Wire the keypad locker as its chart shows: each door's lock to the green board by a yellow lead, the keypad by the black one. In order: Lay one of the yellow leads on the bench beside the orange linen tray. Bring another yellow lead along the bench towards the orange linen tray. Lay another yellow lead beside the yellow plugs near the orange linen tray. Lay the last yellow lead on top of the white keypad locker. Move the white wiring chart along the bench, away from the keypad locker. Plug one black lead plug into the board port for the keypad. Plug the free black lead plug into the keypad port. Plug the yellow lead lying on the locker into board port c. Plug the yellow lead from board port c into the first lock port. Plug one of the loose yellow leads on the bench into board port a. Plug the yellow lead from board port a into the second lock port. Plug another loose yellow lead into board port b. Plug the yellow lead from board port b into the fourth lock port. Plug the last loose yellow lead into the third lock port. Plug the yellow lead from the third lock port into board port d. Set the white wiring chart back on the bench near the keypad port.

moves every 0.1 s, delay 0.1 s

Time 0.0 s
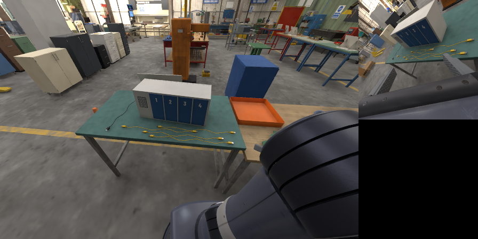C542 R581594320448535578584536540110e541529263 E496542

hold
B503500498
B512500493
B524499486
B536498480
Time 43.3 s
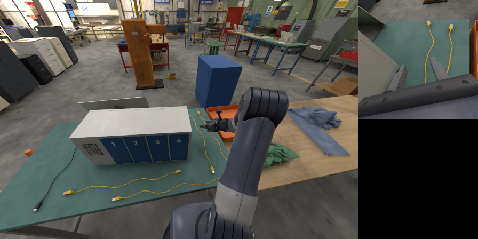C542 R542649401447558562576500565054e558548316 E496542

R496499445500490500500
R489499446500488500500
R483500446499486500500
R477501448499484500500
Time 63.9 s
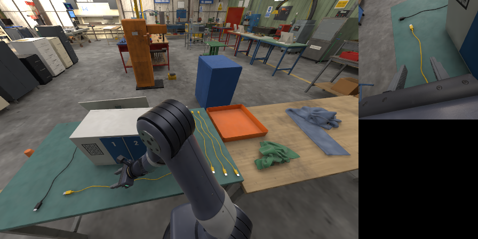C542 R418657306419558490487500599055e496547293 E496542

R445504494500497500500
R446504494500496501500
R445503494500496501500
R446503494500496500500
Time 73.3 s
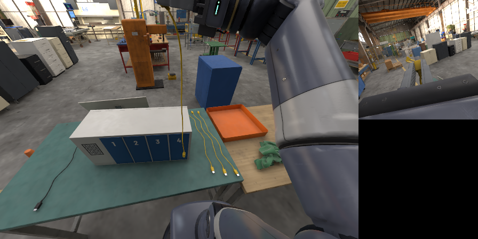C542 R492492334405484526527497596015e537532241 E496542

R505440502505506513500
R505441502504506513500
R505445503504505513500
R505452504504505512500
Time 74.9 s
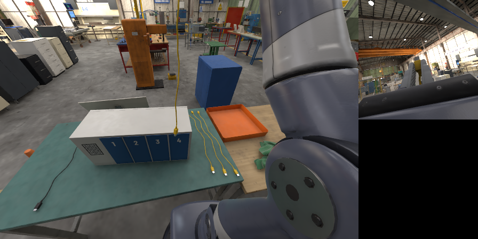C542 R497448354428446544553499585015e540529260 E496542

R501505518500504500500
R498509517499503499500
R496513515498502498500
R495515512498501497500
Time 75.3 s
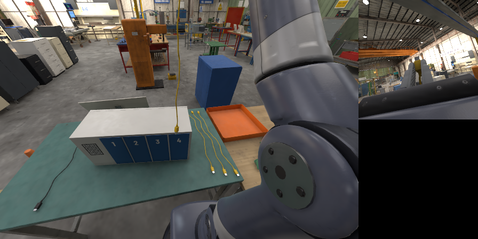C542 R497450362431446548557500582015e540529264 E496542

R494515509497500496500
R495513506497500496500
R497510504498500497500
R499506502
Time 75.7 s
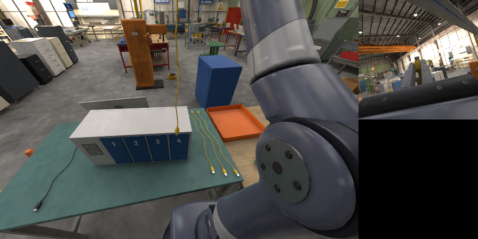C542 R494457366429452551558500581015e540529265 E496542

hold
hold
hold
hold
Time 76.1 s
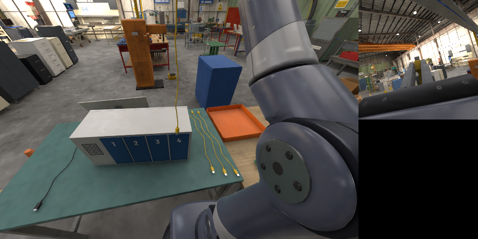C542 R493458367428453551558500582015e540529265 E496542

hold
hold
hold
hold
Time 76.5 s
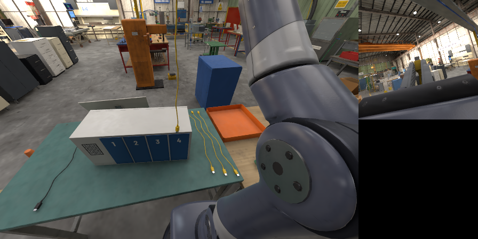C542 R493458367428453551558500581015e540529265 E496542

hold
hold
hold
hold
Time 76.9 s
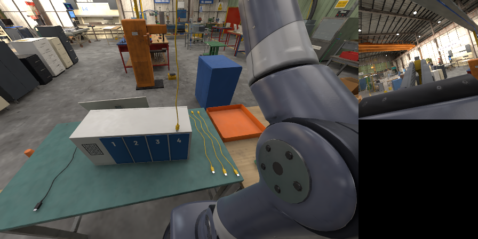C542 R493458367428453551558500581015e540529265 E496542

hold
hold
hold
hold
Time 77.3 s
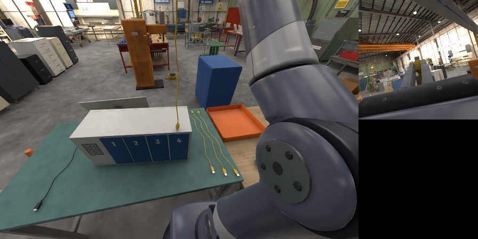C542 R493458367428453551558500581015e540529265 E496542

hold
hold
hold
hold
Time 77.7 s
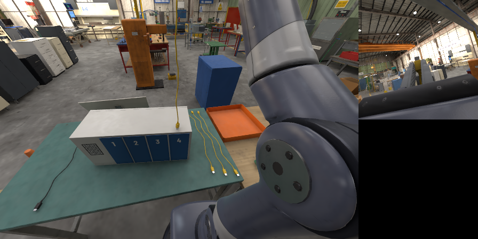C542 R493458367428453551558500581015e540529265 E496542

hold
hold
R497501502
R493504504499499499500
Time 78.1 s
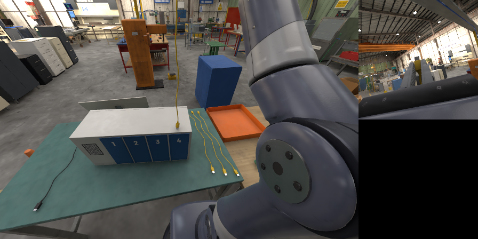C542 R493458367428453551558500581015e540529265 E496542

R487508509498499497500
R482511512497498496500
R474515517497497496500
R469518519496496495500
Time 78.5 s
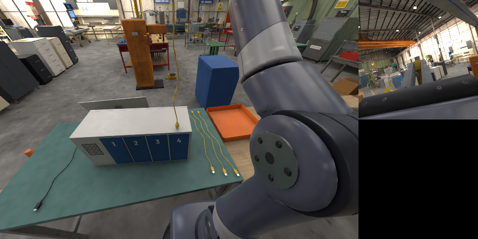C542 R486462371425458551556500583015e540529268 E496542

R466521519496495494500
R464523518496495494500
R460525515496494493500
R459526510496493493500
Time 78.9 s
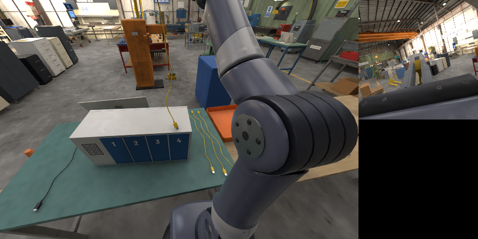C542 R470472379418468547550500587015e537530278 E496542

R457528506496493492500
R455531503496492492500
R454532500496492492500
R455532498496492492500
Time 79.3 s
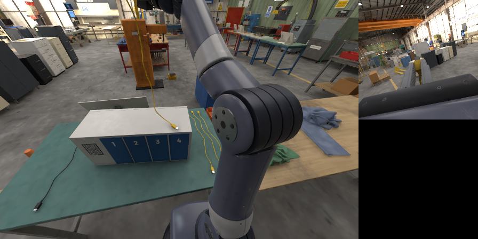C542 R450485381410480539540499592015e532533287 E496542

R456533495497491492500
R458535494497491492500
R460536493497491492500
R460538491498491492500
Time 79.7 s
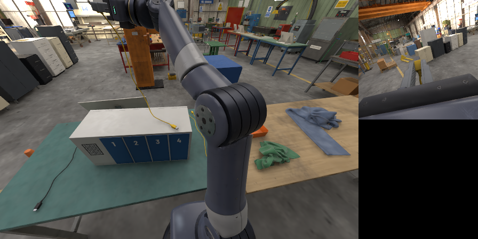C542 R431500379404493528528499596015e525536293 E496542

R461538490498490492500
R461539489498490492500
R462540489499491492500
R465540488499491492500
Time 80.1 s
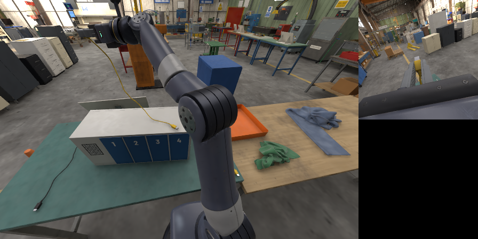C542 R413517374401506514514499599015e517540299 E496542

R468541488499491491500
R471544487499491491500
R475547484500490490500
R479548483500490489500
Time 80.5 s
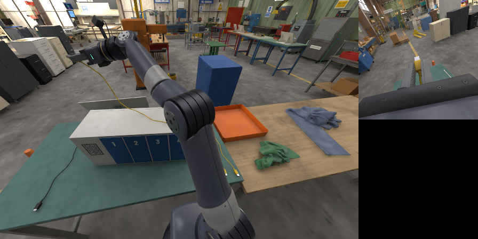C542 R399536368402520500500499600015e509545304 E496542

R481548484500491489500
R481550483501491489500
R482550483501490490500
R484551484501490490500
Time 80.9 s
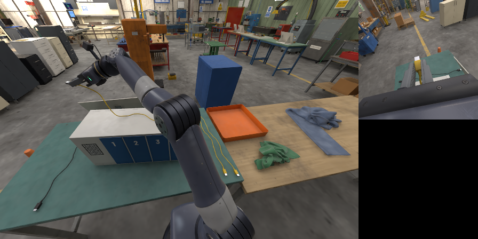C542 R390558361407535487486499599015e502550307 E496542

R487552485501490489500
R489552485502489490500
R491551485502489491500
R494548487502490492500
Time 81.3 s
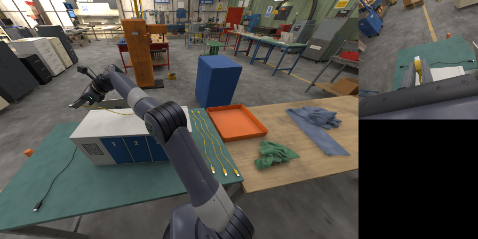C542 R384581355417549474470499595015e494558310 E496542

R495544488502492494500
R494540490501494496500
R494531493501496497500
R495524495
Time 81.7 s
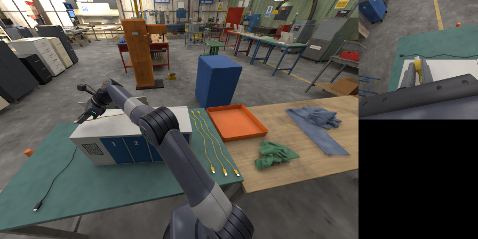C542 R381600350425556467460500591015e488565313 E496542

R497516496
R498512496500500500500
R499506498
hold
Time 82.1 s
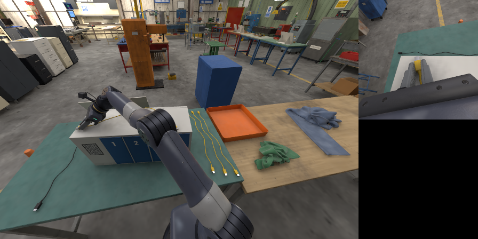C542 R379607349425557466459500591015e486567313 E496542

hold
R501499499500500500512
hold
hold
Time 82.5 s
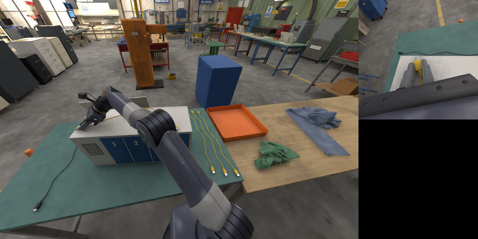C542 R379608349425557466459500591022e486567313 E496542

hold
R502498499
R502496500
R503492500
R505487501
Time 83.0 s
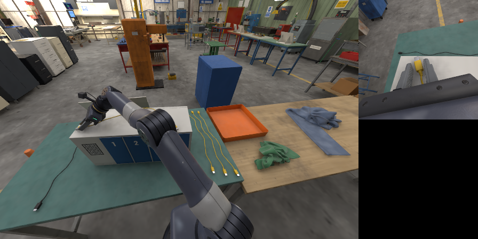C542 R379607349426557466459500591027e486567313 E496542

R507482501
R513480502500502500500
R520479503500503499503
R530479504500505498500
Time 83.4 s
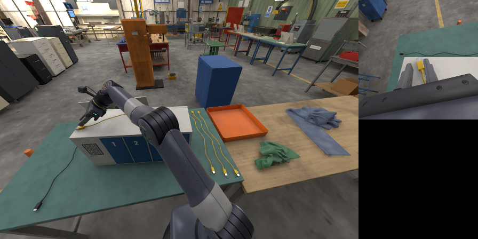C542 R383599350425557467460500592027e488564312 E496542

R538483504500507498504
R546487503500509498500
R552490503500510497503
R555491503500510497500
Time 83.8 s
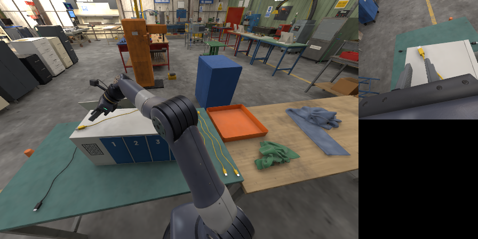C542 R400593353423560476471501596034e500551306 E496542

R555491503500510497500
R556491503500510496500
R556491504500511496504
R556492504499511496500
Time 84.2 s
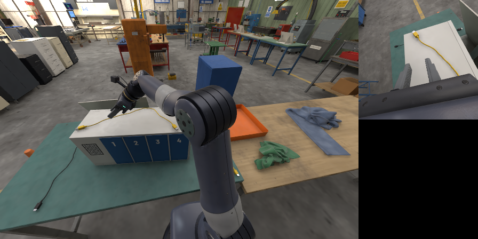C542 R424590355423563488487502599037e516539296 E496542

R555492504499510497503
R556491504500510497500
R556491504500511496500
R556491504500511496500
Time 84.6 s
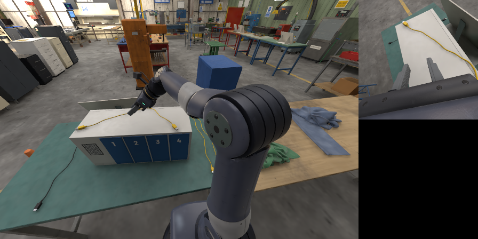C542 R448586358425566500503503600041e528533286 E496542

R555492504499510496505
R555492504499510497500
R555492505500511497500
R556492505500511496500
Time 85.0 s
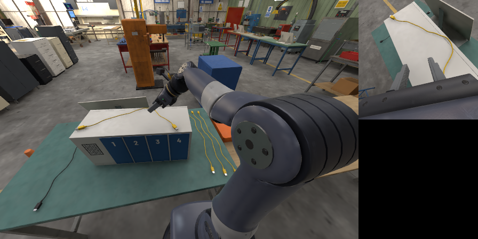C542 R471583361429570512519503598046e536530275 E496542

R556492504499511496504
R557491505500511496500
R556491505500511497503
R555492504499511497500
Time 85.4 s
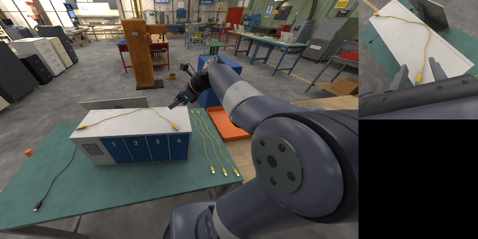C542 R495579364435573523536502593053e540529267 E496542

R554492504499510496500
R549493504500509496500
R543493503500508497500
R533494502500506498500
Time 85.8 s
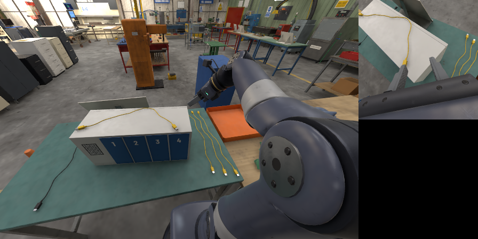C542 R517577366443576532549500587053e540529264 E496542

R523496501500505499503
R511499501
R504499501
hold
